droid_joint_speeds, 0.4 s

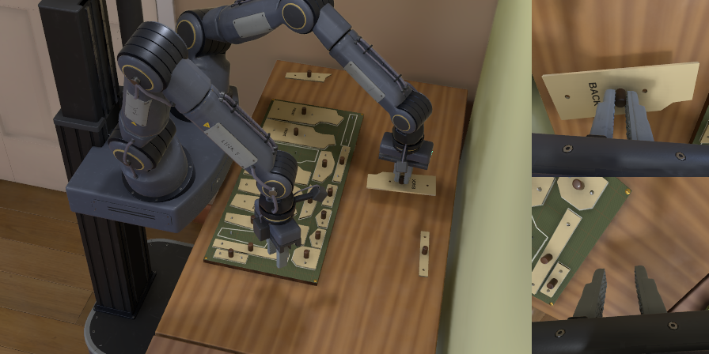R joints 10 18 -5 118 -26 41 -36, 375 -305 121, 1 2 -100, 66 -75 0, 30. L joints -31 68 -23 63 -9 61 -70, 587 44 73, 2 17 -98, -100 9 0, 11. Torso joints 529. Base. Camera 612 -1298 1294, -19 71 -68, 97 26 0

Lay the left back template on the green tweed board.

[-0.21, 0.32, 0.05, -0.35, 0.06, 0.04, 0.37, 0.73, -0.22, -0.18, -0.30, 0.52, 0.41, -0.08, 1.12, 1.00, -0.003, 0.000, 0.000, 0.000]
